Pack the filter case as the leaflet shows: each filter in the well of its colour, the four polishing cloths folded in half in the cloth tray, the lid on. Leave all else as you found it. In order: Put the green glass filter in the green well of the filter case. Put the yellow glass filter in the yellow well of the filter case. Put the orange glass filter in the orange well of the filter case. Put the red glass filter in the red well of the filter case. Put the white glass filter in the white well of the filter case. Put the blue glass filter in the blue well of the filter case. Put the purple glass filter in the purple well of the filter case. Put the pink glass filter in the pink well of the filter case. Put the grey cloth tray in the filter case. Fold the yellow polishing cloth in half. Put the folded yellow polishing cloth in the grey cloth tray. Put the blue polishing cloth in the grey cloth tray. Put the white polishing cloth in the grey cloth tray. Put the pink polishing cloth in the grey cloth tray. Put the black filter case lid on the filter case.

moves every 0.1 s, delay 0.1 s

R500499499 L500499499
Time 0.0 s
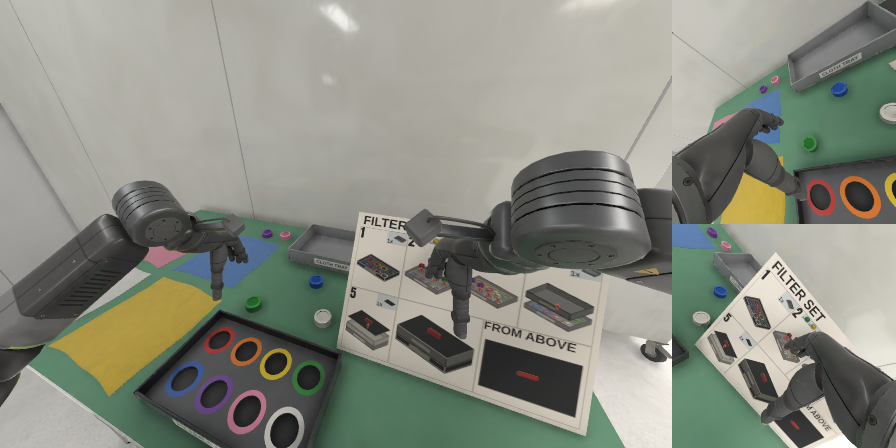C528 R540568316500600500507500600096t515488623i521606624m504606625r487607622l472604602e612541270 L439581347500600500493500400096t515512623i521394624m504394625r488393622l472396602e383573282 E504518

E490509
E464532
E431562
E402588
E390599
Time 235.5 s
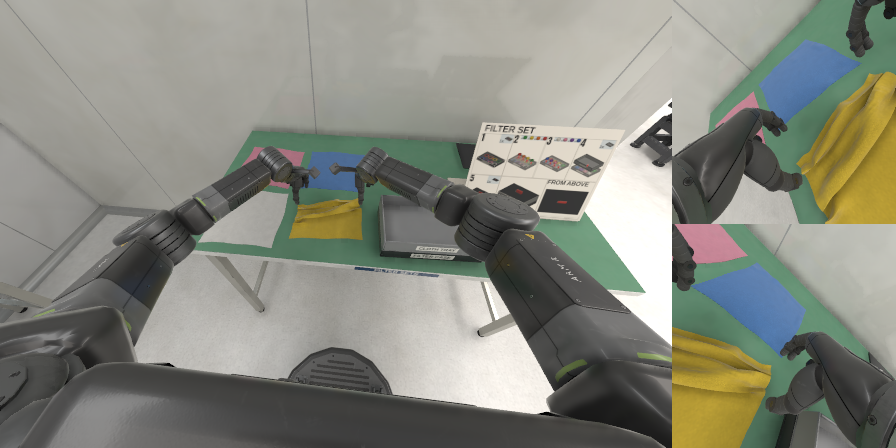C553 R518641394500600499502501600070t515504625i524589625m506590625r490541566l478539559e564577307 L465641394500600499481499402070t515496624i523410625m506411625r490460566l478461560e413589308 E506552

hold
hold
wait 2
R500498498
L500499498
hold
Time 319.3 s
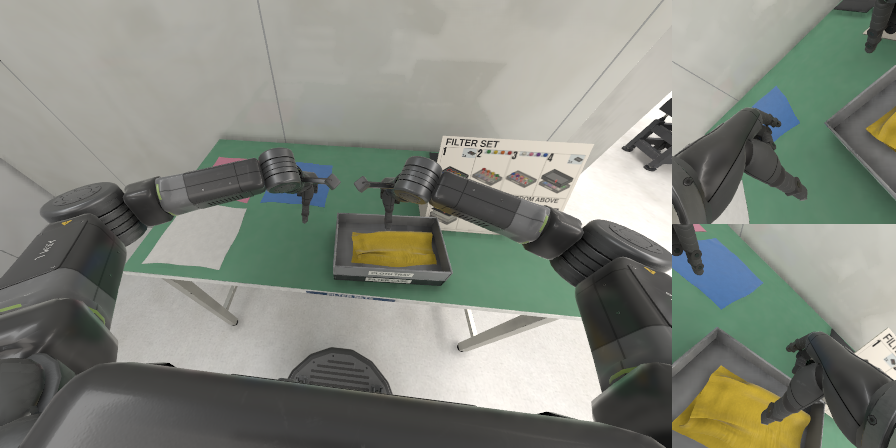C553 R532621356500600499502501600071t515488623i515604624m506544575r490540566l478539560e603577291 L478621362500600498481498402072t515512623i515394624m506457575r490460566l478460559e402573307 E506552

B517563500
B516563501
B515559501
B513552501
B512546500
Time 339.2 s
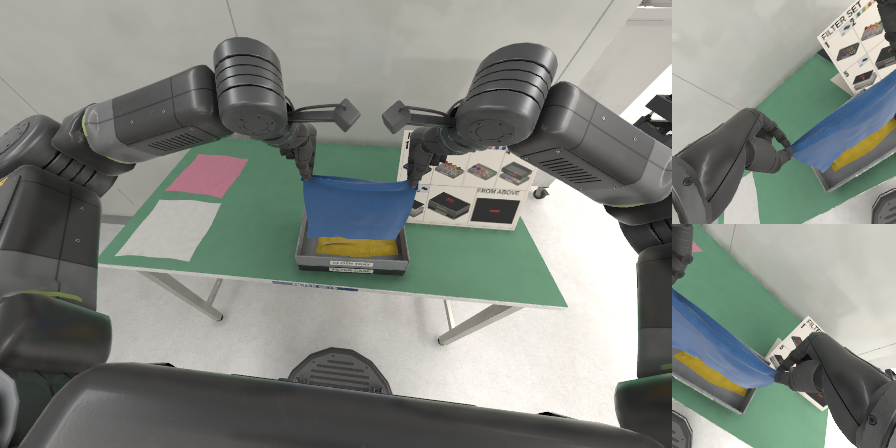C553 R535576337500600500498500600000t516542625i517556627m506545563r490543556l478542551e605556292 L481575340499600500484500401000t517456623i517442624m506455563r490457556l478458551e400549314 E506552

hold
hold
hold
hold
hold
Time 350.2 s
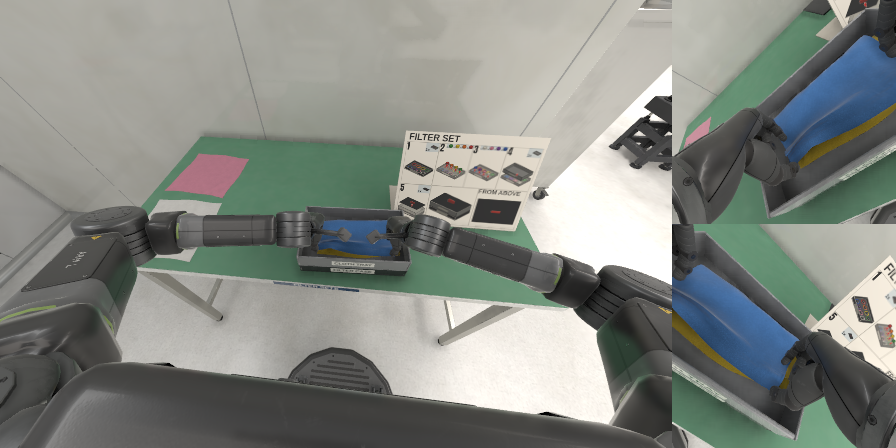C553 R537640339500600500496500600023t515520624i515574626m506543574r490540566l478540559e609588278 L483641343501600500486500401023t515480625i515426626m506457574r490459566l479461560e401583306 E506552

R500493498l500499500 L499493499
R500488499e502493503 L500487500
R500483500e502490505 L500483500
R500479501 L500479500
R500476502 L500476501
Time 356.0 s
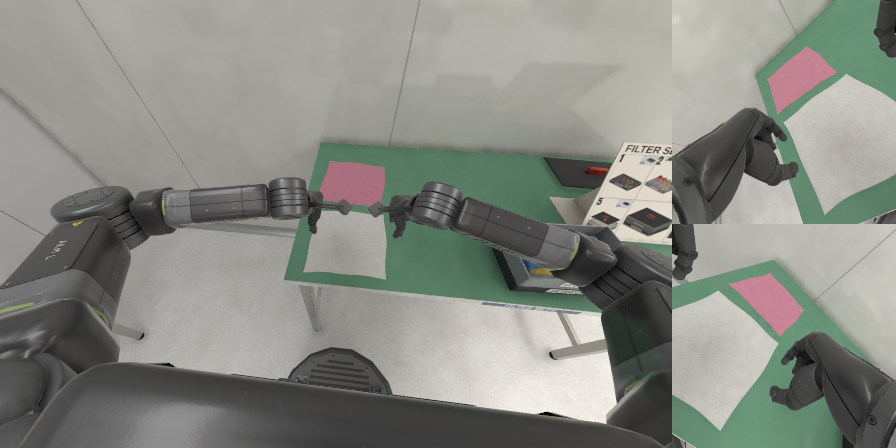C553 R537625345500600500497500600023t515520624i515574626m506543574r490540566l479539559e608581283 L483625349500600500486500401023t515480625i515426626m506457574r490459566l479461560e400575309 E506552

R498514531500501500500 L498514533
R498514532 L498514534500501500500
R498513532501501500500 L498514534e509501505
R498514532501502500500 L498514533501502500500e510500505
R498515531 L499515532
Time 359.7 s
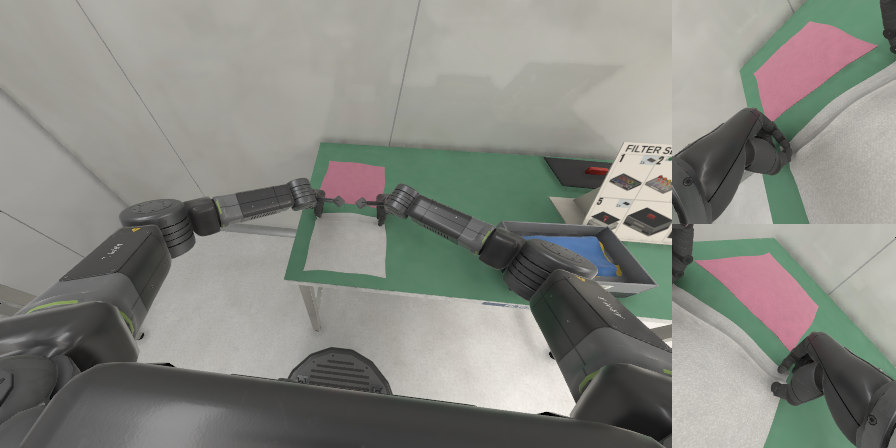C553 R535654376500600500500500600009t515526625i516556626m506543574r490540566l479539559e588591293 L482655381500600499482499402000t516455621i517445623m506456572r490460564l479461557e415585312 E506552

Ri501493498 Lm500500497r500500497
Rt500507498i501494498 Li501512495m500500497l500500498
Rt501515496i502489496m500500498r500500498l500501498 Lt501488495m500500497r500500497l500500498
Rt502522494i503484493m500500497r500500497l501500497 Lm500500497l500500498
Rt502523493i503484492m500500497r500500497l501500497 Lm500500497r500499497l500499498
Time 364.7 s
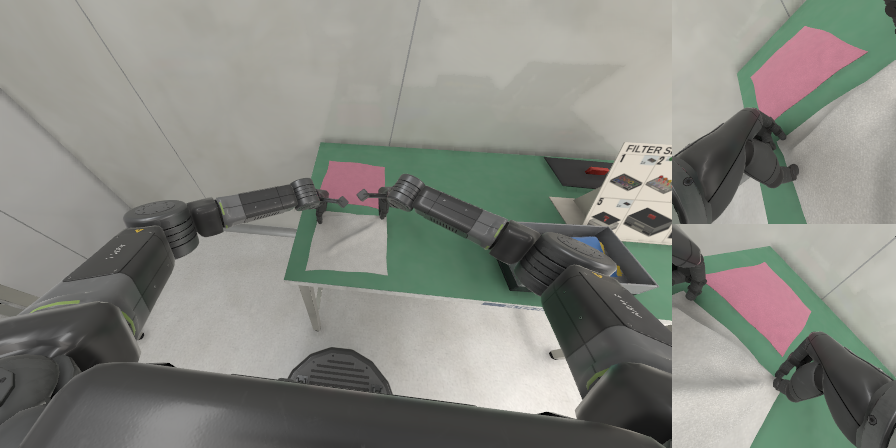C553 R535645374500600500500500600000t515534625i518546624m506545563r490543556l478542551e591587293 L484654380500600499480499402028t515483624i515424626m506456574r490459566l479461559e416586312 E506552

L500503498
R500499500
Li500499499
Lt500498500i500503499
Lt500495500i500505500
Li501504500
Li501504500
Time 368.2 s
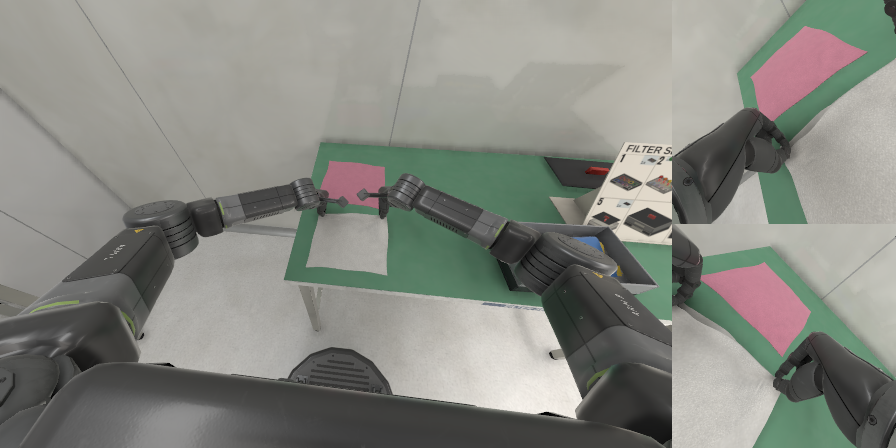C553 R535645374500600500500500600000t515534625i518546624m506545563r490543556l478542551e591587293 L484654379500600499480499402000t516452620i516442623m507455563r490458556l478458551e416586312 E506552

R500496499 L497482497
R500495499 L496480497t499507504i499497502m499501512r500502510l501503509
R500495499 L496481497t499506504i499498502e493489502
R500495499 L496481498t500504503i500500502
R500496499 L497484497i500503501
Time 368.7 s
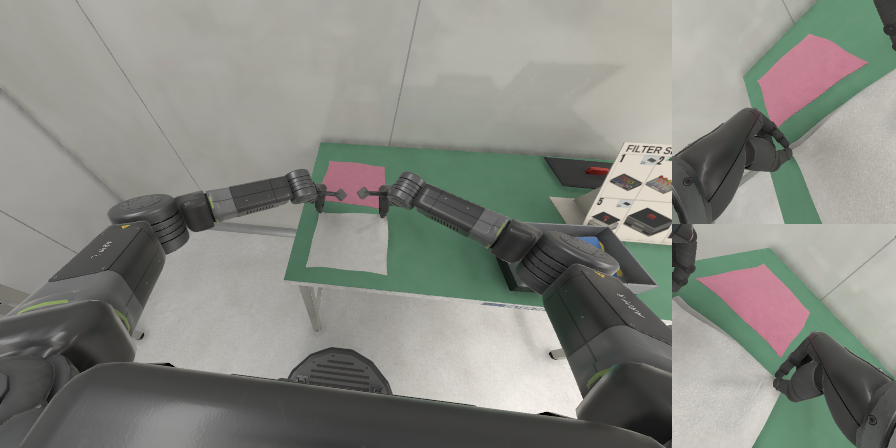C553 R535643374500600500500500600000t515534625i518546624m506545563r490543556l478542551e592587293 L483646378500600499480499402000t515457624i516440625m506457573r490459565l479461559e413582312 E506552

Li501505500
Li501507500
Li501506500
L500499499t500495498i501506497l500500499
L500500499t500499499i500501498
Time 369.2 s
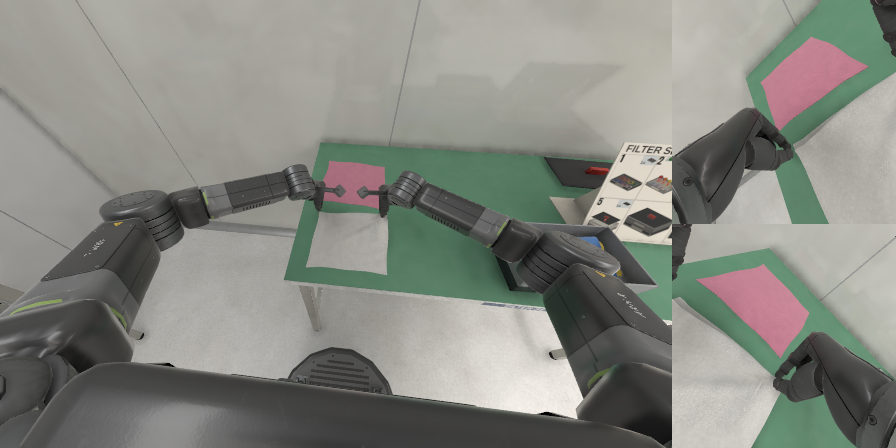C553 R535643374500600500500500600000t515534625i518546624m506545563r490543556l478542551e592586293 L482643378500600499480499402000t515458625i517446626m506456574r490459566l479461560e411580312 E506552

L501502499t500510500i499490500
L502504499t500522500i499481500
L502505499t500522500i499481500l500500501
L501505500
L501505500
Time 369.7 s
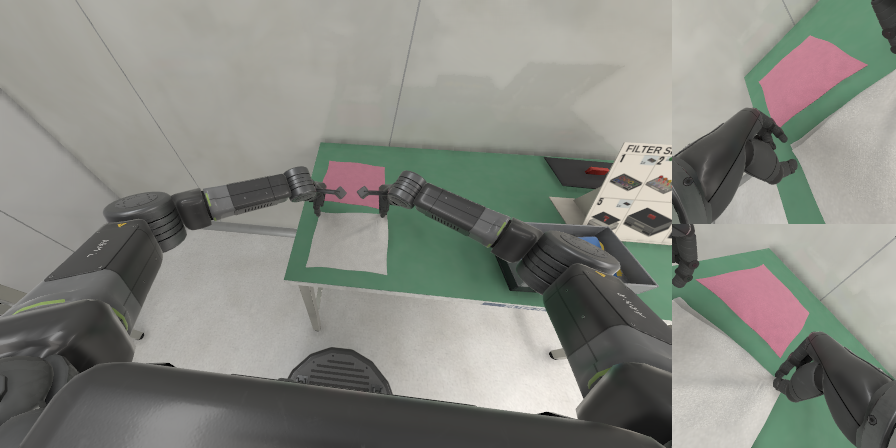C553 R535643374500600500500500600000t515534625i518546624m506545563r490543556l478542551e592586293 L483645378500600499480499402021t515478624i516427625m506456575r490459566l478461560e412581312 E506552

L502504500
L502504499
L502504499
L501505499
L502505499
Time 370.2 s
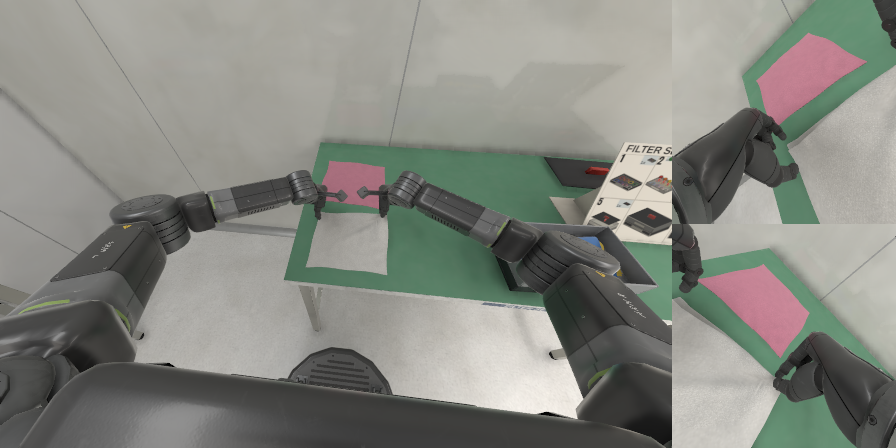C553 R535643374500600500500500600000t515534625i518546624m506545563r490543556l478542551e592586293 L484648378500600499480499402026t515482624i515425625m506456575r490459566l478461560e413582312 E506552

L502505499
L502506499
L500506500
L500507500
L500507499501500500500
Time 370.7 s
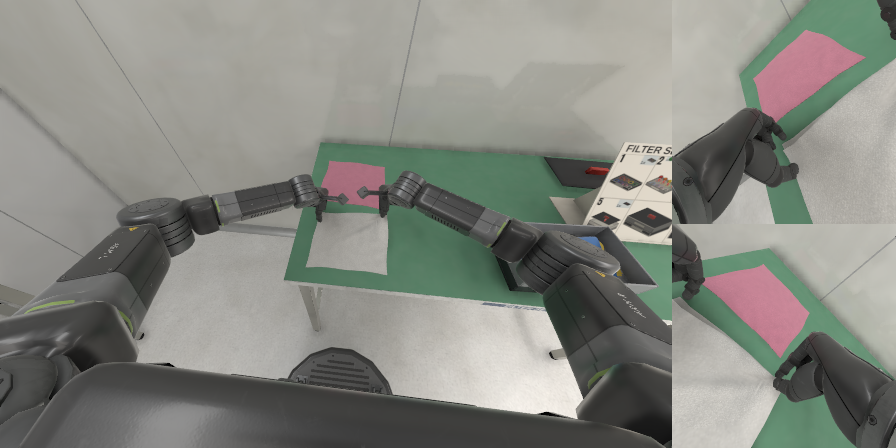C553 R535643374500600500500500600000t515534625i518546624m506545563r490543556l478542551e592586293 L484651379500600499480499402026t515482624i515425625m506456575r490459566l478461560e415584312 E506552

L500508499
L500508499
L500505499
hold
hold
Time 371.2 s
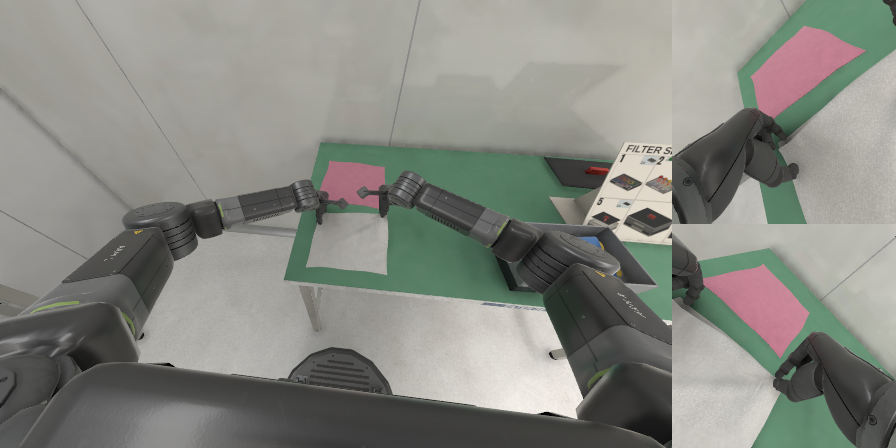C553 R535643374500600500500500600000t515534625i518546624m506545563r490543556l478542551e592586293 L484655379500600499480499402026t515482624i515425625m506456575r490459566l478461560e416586311 E506552

L500500499
Lt500499500
L500500498t500495500i500504500
L500500497
L499500496
L499500496t501495500i500504500
L499500496i500504500
L499500497t501496500i500504500
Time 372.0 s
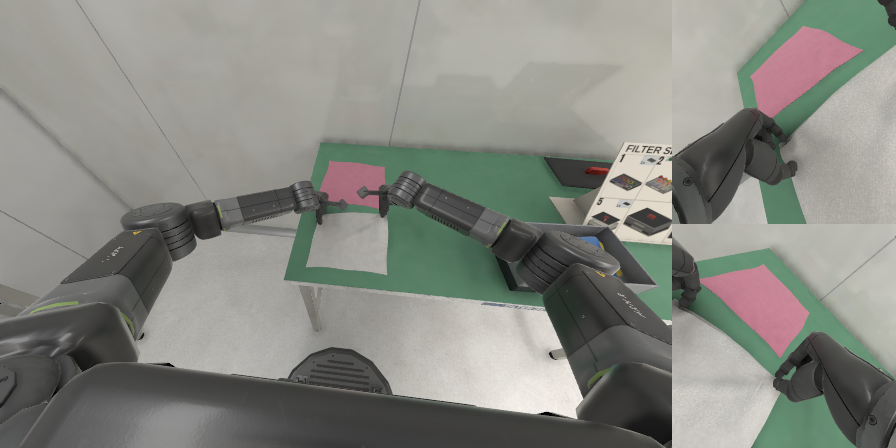C553 R535643374500600500500500600000t515534625i518546624m506545563r490543556l478542551e592586293 L484655378500600499480499402020t514477624i515429625m506456574r490459566l478461560e415586311 E506552

L499500496t501496500i500504500
L499500496t500496500i499504500
L499500496t500496500i499505500
L499500496t501496500i500505500
L498500496t501496500i501506500
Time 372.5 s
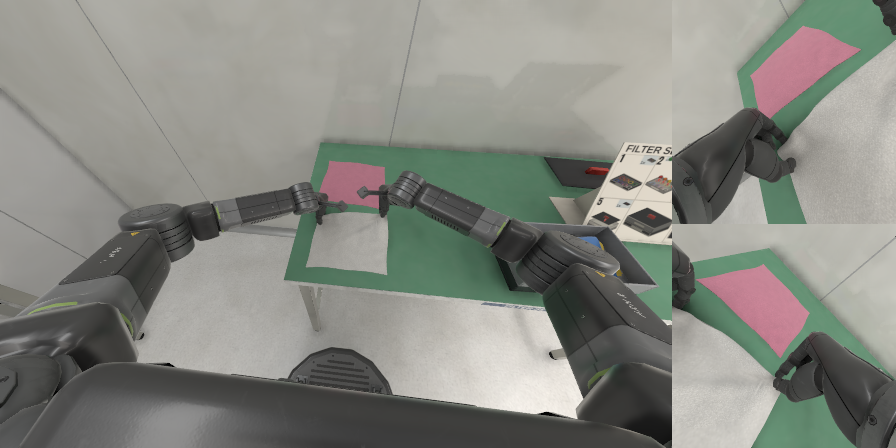C553 R535643374500600500500500600000t515534625i518546624m506545563r490543556l478542551e592586293 L484655376500600500480500402012t514472624i515434626m506456574r490459566l478461560e414587311 E506552

L499500496t501496500i501507500
L499500495t500496500i500507500
L499501495t500496500i501508499
L499501495t500496500i501509499
L499501495t500496500i501508499
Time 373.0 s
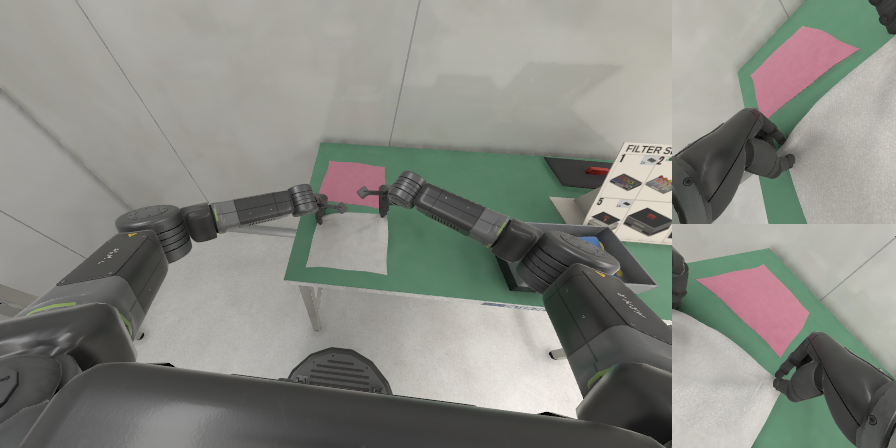C553 R535643374500600500500500600000t515534625i518546624m506545563r490543556l478542551e592586293 L484655375500600500480500402002t515466624i516442626m506456574r490459566l478461560e413587310 E506552

Lt500496500i501507499
Lt500496500i501506499
Lt500495500i501506499
Lt500494500i501506498
Lt500496499i500505499
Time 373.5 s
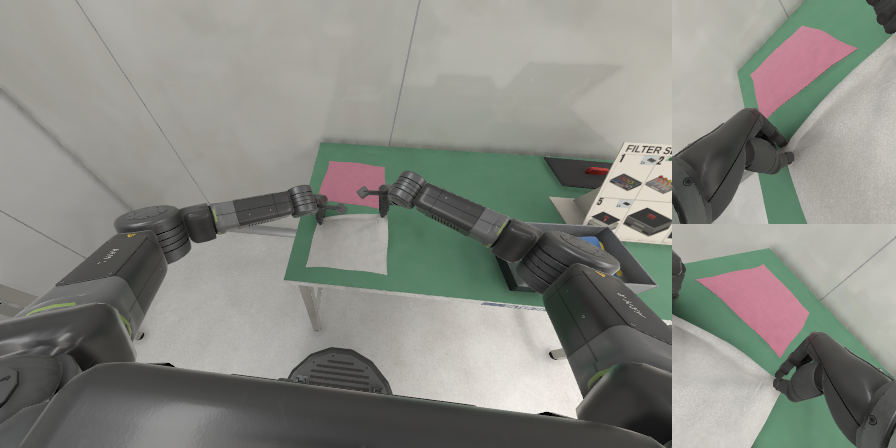C553 R535643374500600500500500600000t515534625i518546624m506545563r490543556l478542551e592586293 L484655374500600500480500402000t515463625i516446626m506456574r490459566l478461560e413587310 E506552

Lt501488496i502514496m500500498r500500499l501500498
Lt502480492i504522491m500500497r500500497
Lt503476490i505526489m500500497l501500497
Lm500500497r500500497
Lm500500497r500500497l501499497
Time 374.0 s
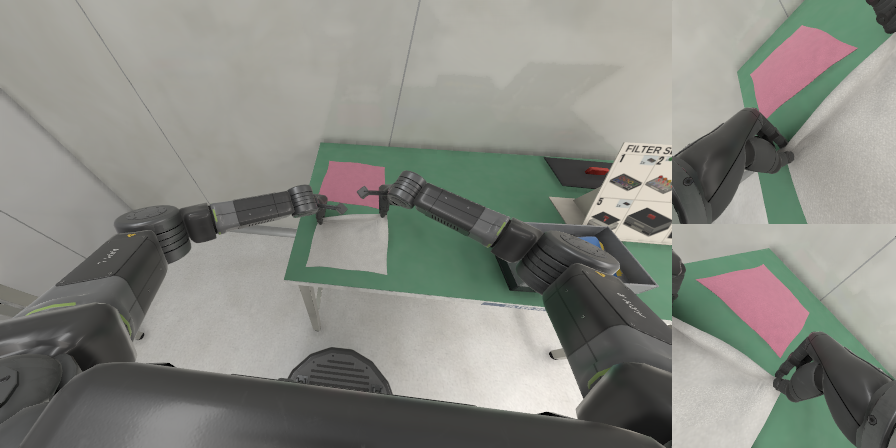C553 R535643374500600500500500600000t515534625i518546624m506545563r490543556l478542551e592586294 L484655374500600500480500402000t515462625i516448626m506456571r490459563l479461557e413587310 E506552

Lm501500497r500500497
Lm501500497r500500497l500500498
Lm500500497r500499497l500500498
Lm500500497l500500498
L499499498m500500497r500499498l500499498
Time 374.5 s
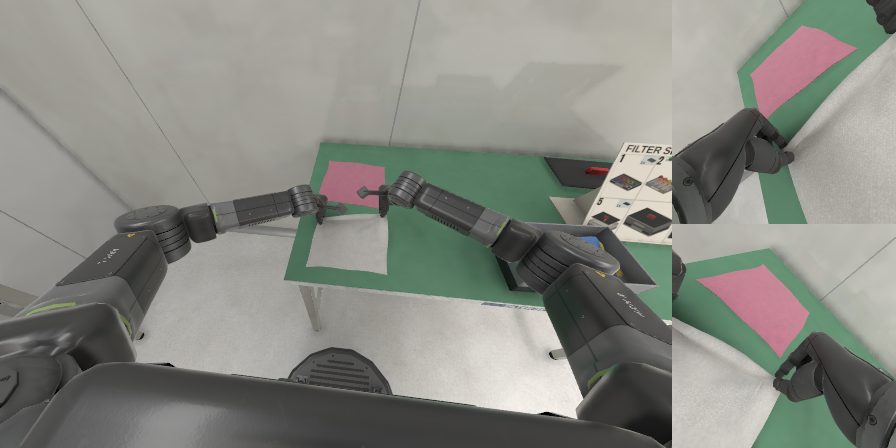C553 R535643374500600500500500600000t515534625i518546624m506545563r490543556l478542551e592586293 L484655374500600500480500402000t515463625i516448626m506456566r490459559l479460553e413587310 E506552

R500498499 L499497498m500500497r500499498
L499495499m500499498l500499499e499495502
L500493500r499499499l500499499
R500497498 L499488499
R500496498 L498483499r500499499
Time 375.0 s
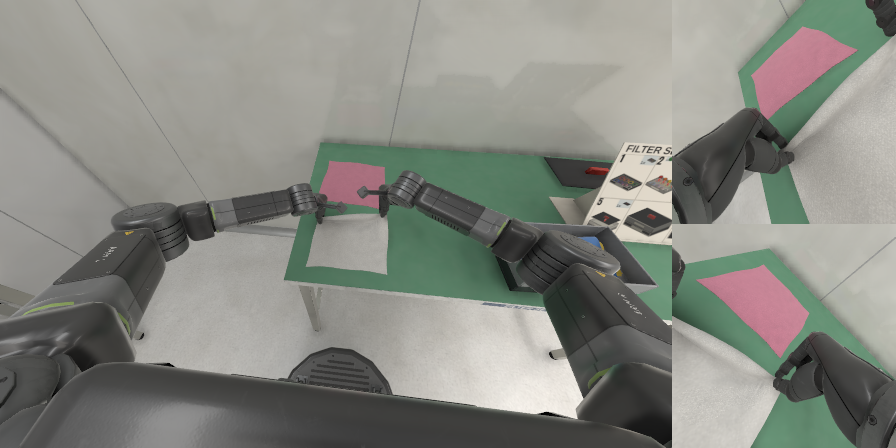C553 R535643374500600500500500600000t515534625i518546624m506545563r490543556l478542551e592586293 L483653374500600499480499402000t515463625i517448626m507455563r490458556l478459551e412585310 E506552

R500495498 L497479500
R500495497 L498479499
R500495497 L497478500
R500495497 L498479500
L498486499
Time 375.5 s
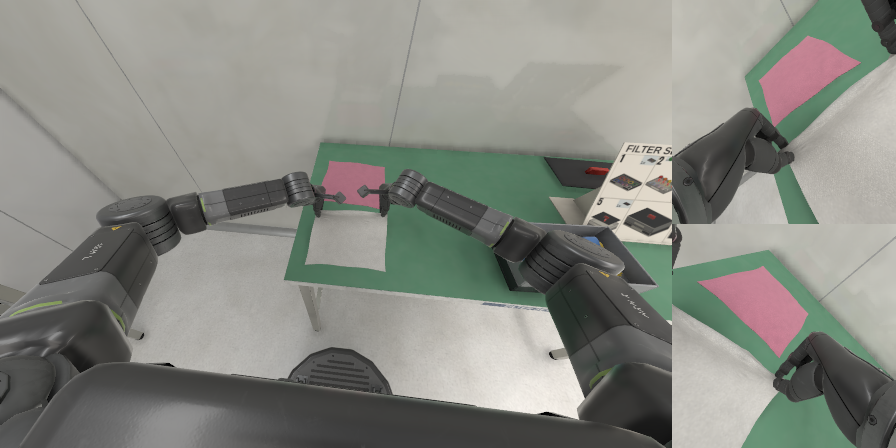C553 R535641373500600500500500600000t515534625i518546624m506545563r490543556l478542551e592586293 L482643374500600500480500402000t515463625i517448626m507455563r490457556l478459551e409582311 E506552

R500498499
hold
hold
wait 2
R501495498 L500494499
R500490496 L500489498
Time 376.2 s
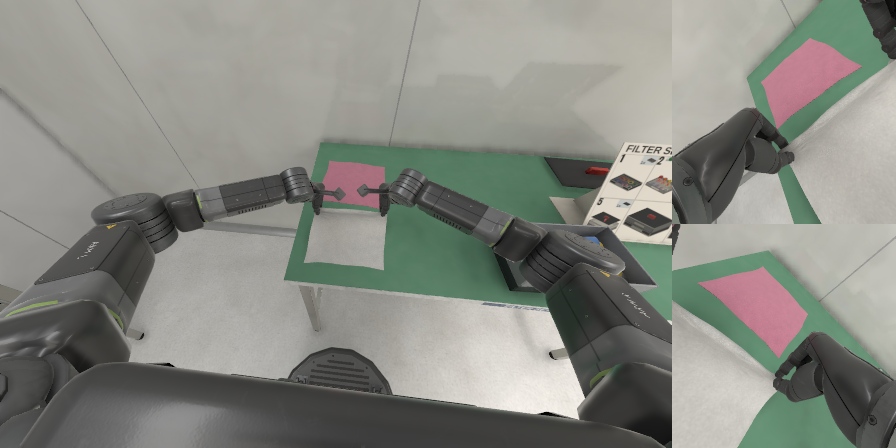C553 R535640373500600500500500600000t515534625i518546624m506545563r490543556l478542551e592586293 L482641374500600499480499402000t515463625i517448626m507455563r490457556l478459551e409580311 E506552

R500481495 L499480496
R500473493 L499473494e495486503
R501465492 L500464493e495482504
R501461490 L500460492e494481503
R500459490 L500458492e495482503
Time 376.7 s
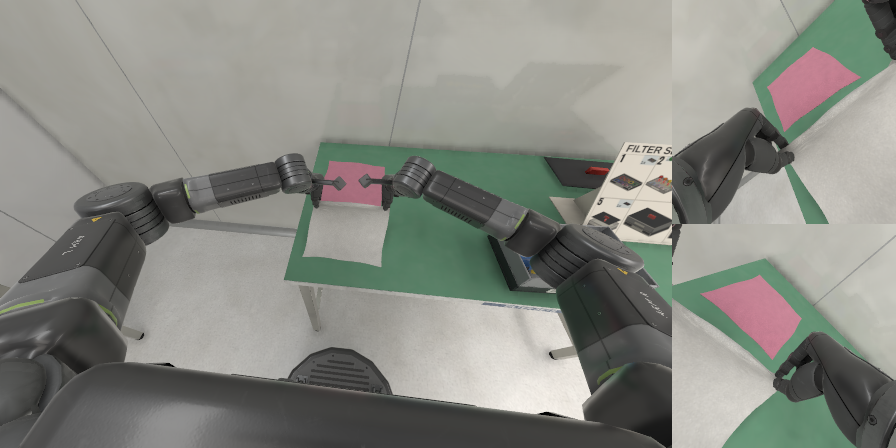C553 R535629370500600500500500600000t515534625i518546624m506545563r490543556l478542551e595582293 L482629372500600500480500402000t515463625i517448626m507455563r490457556l478459551e406575312 E506552

R501458490 L500458492e496481503
R501459490 L500458492
R502458491 L501457493
R502458492 L502458494
R503458493500499500500e505478503 L503457494500499500500
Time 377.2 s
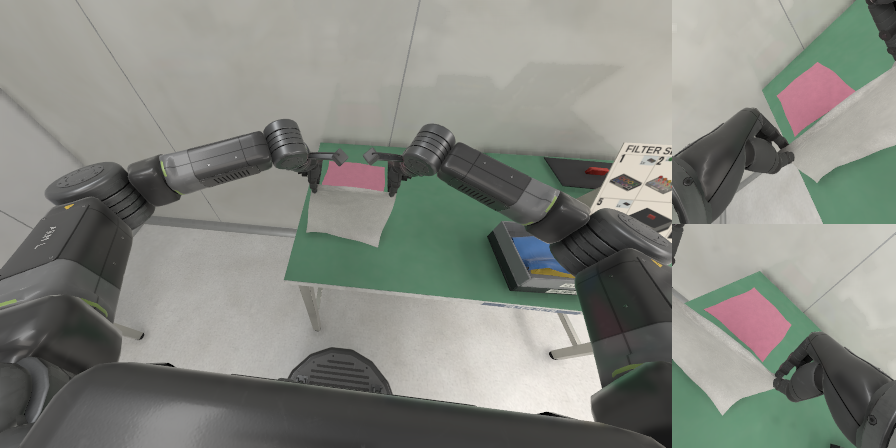C553 R536608366500600500500500600000t515534625i518546624m506545563r490543556l478542551e599574294 L482608369500600500480500402000t515463625i517448626m507455563r490457556l478459551e404566313 E506552

R504458494 L504458495500498500500
R505458495500499500500 L505457495500497500500
R506458496500499500500 L506458496e508477506
R506459496500498500500 L506458496500498500500
R506462497 L505463497500498500500
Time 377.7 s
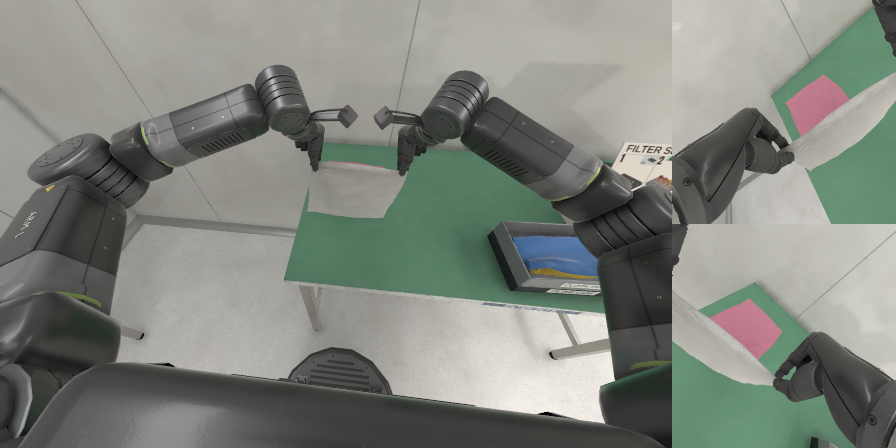C553 R538587364500600500499500600000t515534625i518546624m506545563r490543556l478542551e601563295 L484587367500600500483500401000t515463625i517448626m507455563r490457556l478459551e407556315 E506552

R505467497 L504467497
R503477498500499500500 L502477498500499500500
R502485498 L502484498500499500500
R501492498
L500496499
